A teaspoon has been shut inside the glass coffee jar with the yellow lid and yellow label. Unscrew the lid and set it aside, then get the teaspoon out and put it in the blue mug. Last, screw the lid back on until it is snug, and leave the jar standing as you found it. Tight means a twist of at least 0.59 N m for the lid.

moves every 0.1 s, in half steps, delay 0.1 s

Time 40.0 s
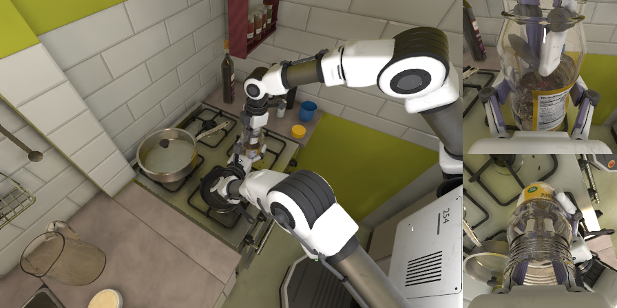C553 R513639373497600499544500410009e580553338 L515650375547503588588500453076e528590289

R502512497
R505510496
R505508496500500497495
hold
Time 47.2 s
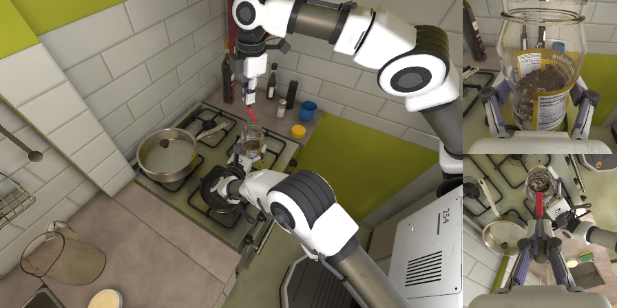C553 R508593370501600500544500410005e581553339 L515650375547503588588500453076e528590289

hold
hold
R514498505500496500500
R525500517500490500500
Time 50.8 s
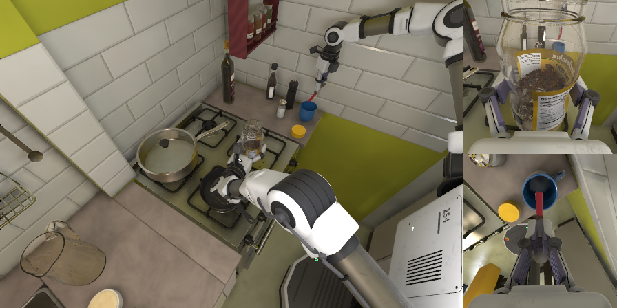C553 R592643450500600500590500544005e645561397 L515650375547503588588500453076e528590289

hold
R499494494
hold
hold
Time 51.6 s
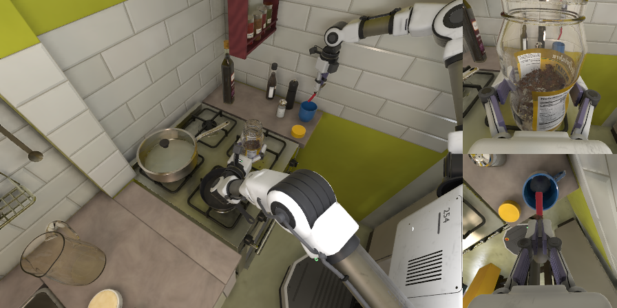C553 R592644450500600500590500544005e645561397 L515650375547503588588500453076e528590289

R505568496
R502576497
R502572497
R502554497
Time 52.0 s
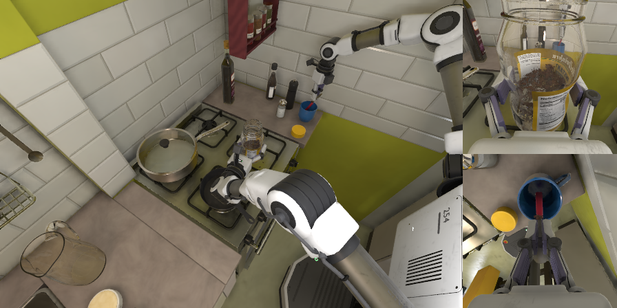C553 R592658450500600499590500544005e643566400 L515650375547503588588500453076e528590289

R504534495
R502522494
R502516494
R501508496
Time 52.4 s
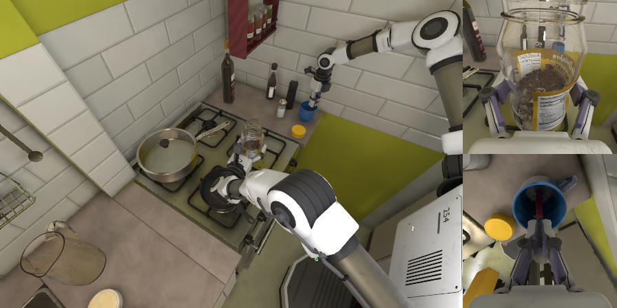C553 R592666450500600500590500544005e641570402 L515650375547503588588500453076e528590289

hold
hold
hold
R502496497500500500508
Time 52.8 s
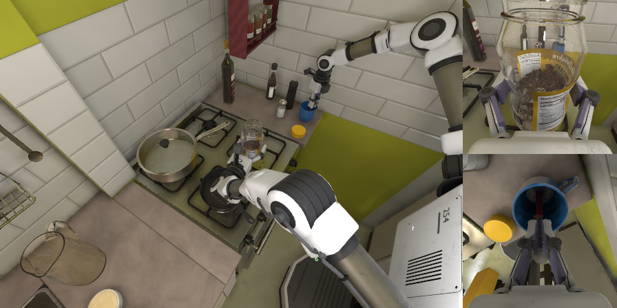C553 R592667450500600500590500544005e640570402 L515650375547503588588500453076e528590289

hold
hold
hold
hold
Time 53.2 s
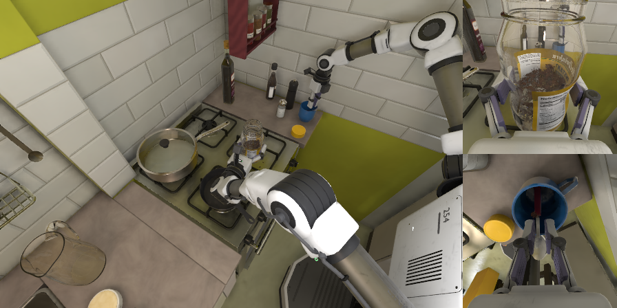C553 R592667450500600500590500544014e640570402 L515650375547503588588500453076e528590289

hold
R502490494
R502478494
R502460497
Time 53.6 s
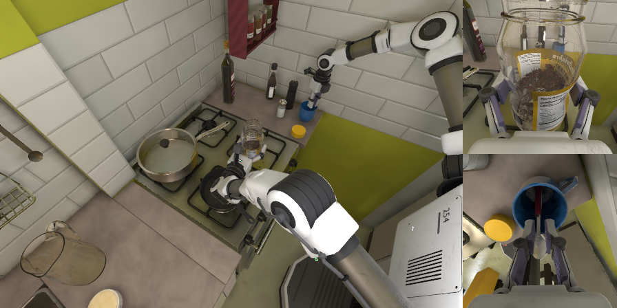C553 R592666450500600500590500544014e641570402 L515650375547503588588500453076e528590289

R502442497
R499434492500502500500
R492438481500506500500
R483452469500516500500
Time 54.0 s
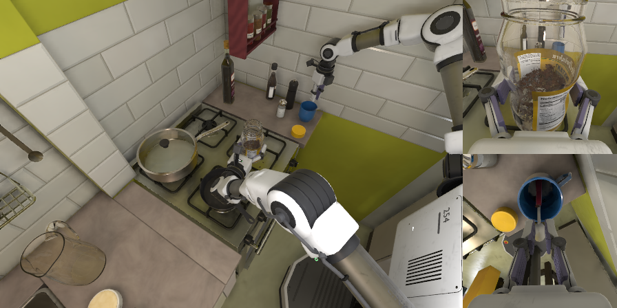C553 R592655449499600500590501543014e643566400 L515650375547503588588500453076e528590289

R474472458501526498500
R468488450500534500540
R462496444500538500540
R464502442500538500540
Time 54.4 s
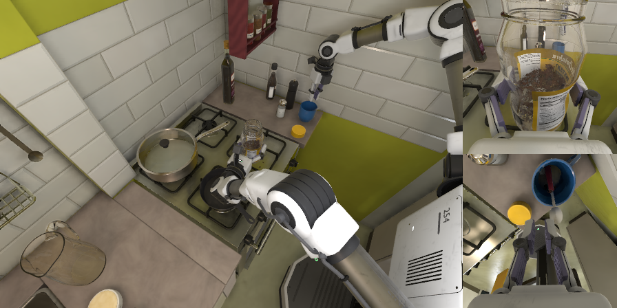C553 R586650441500600500597500525019e641560396 L515650375547503588588500453076e528590289

R467506445500538500540
R472516451499536502535
R476526456499530502500
R481548465499522502500
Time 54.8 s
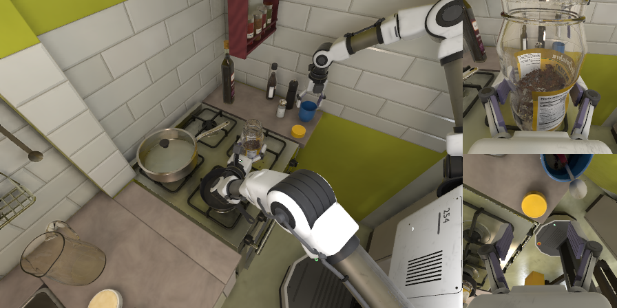C553 R579653431500600500600500498087e634556391 L515650375547503588588500453076e528590289

R487574475
R494590485
R498592493
R501576496
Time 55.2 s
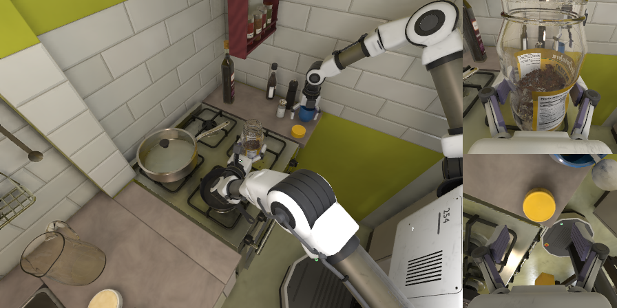C553 R576669427500600500600500491087e626560393 L515650375547503588588500453076e528590289

R502550497
R502524497
R504508495
hold
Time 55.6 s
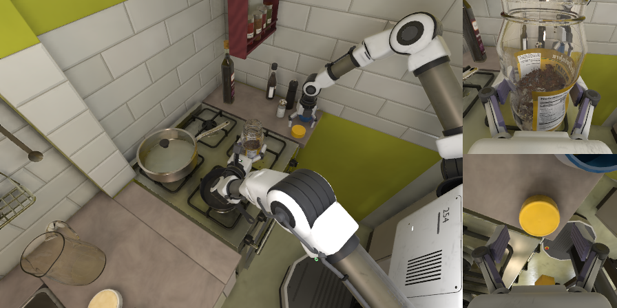C553 R576679427500600500600500491087e621567396 L515650375547503588588500453076e528590289

hold
hold
hold
hold
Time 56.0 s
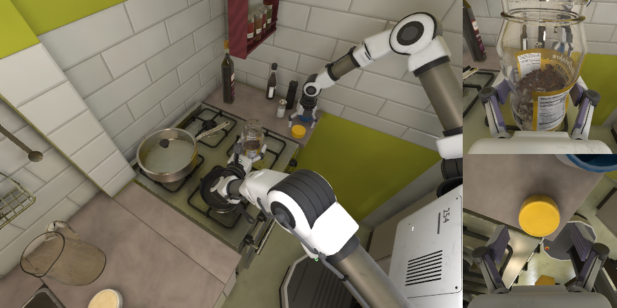C553 R576679427500600500600500492087e621567396 L515650375547503588588500453076e528590289

R501496498
hold
hold
hold
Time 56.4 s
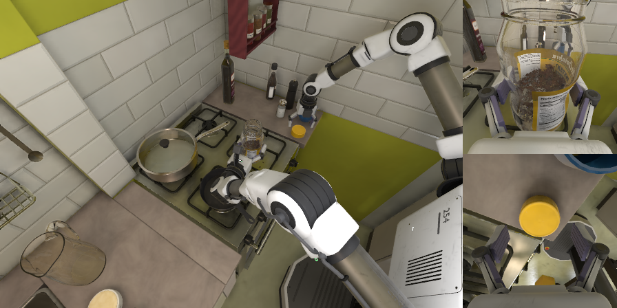C553 R576679427500600500600500491087e621567396 L515650375547503588588500453076e528590289

R501508496
R501520496
R502536497
R502542497500500500488
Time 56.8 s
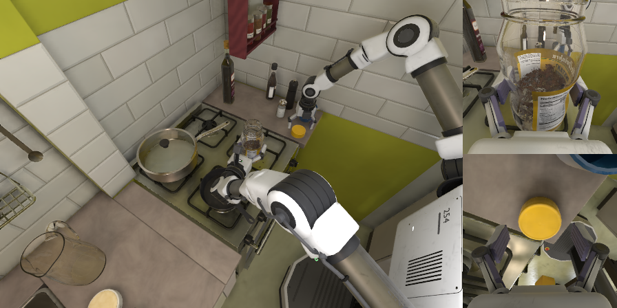C553 R576683427500600500600500491087e620568396 L515650375547503588588500453076e528590289

R502536497
R501524496
R501510496
hold
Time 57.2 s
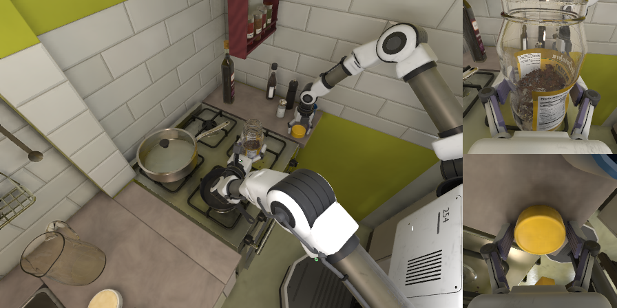C553 R576690427500600499600500492075e617573398 L515650375547503588588500453076e528590289

hold
R502496497502500501460
R502496497500500500460
R502498497500500500460
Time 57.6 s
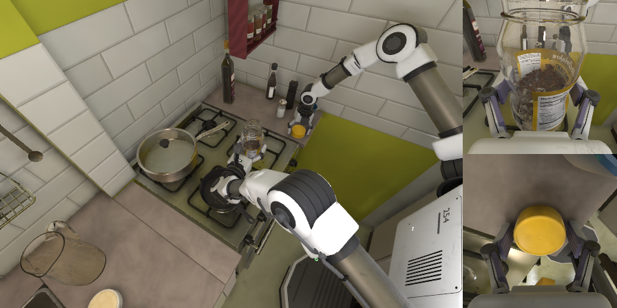C553 R576690427500600500600500491072e616573398 L515650375547503588588500453076e528590289

R502498497501500498460
R502498497501500498490
R502498497500500500490
R502498497500500500490
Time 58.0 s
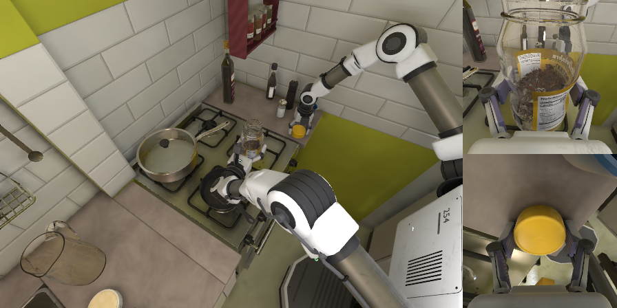C553 R576690427500600500600500491065e616573398 L515650375547503588588500453076e528590289

hold
hold
hold
hold
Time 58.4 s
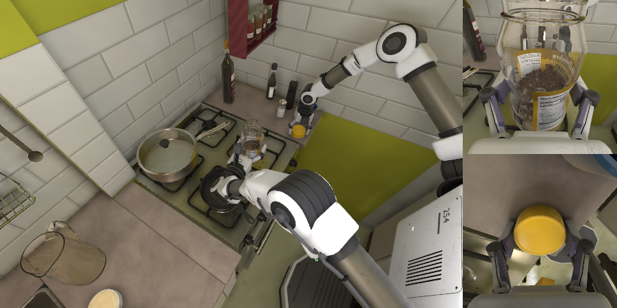C553 R576690427500600500600500491065e616573398 L515650375547503588588500453076e528590289

R501486496
R501468496
R498440493500498500500
R494416488500494500500
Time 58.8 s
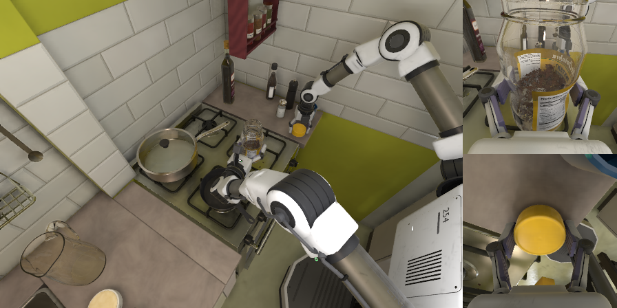C553 R576686427500600500600500492065e617572397 L515650375547503588588500453076e528590289

R483402479500486500500
R473396472501478498500
R467396465501474498500
R460402460500474500500
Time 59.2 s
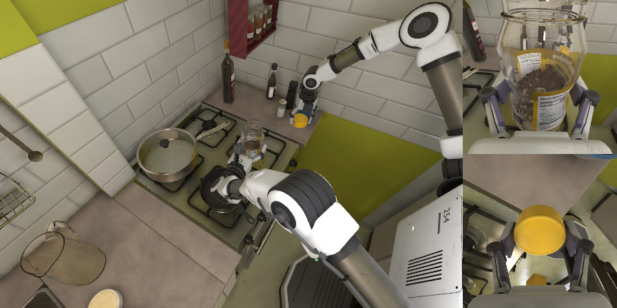C553 R571666423501600501600499503065e621560391 L515650375547503588588500453076e528590289

R454406455498472499500
R449412451498472499500
R441418445500472500500
R436424442500472500500
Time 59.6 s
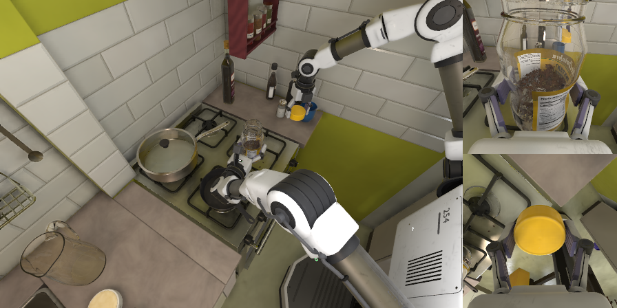C553 R561647414501600501597498523065e616549378 L515650375547503588588500453076e528590289

R436428439498474499500
R434430438497474500500
R434430437499472502500
R434430437499472502500
